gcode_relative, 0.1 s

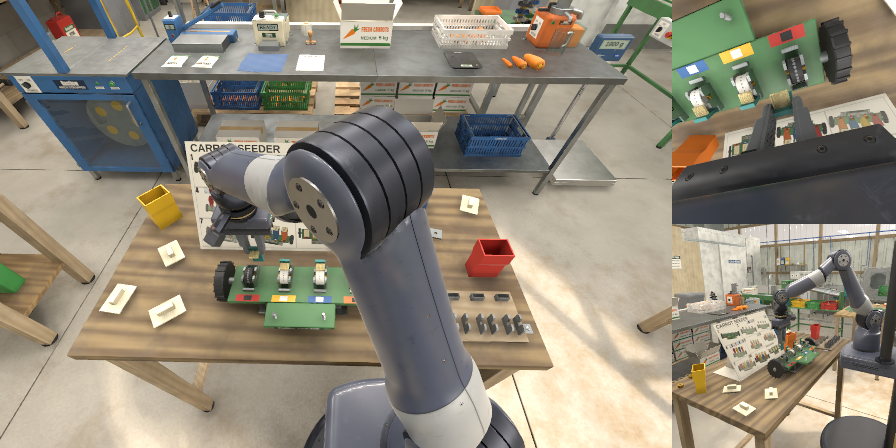R 410 354 165, 0 -1 -100, -1 100 -1, 23. Base. Camera 18 158 716, 65 2 -76, 4 -100 0

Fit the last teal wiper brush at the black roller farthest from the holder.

G91 G1 X1.1 Y5.3 Z-9.2 A0.0 B0.0 C0.0 S0.0
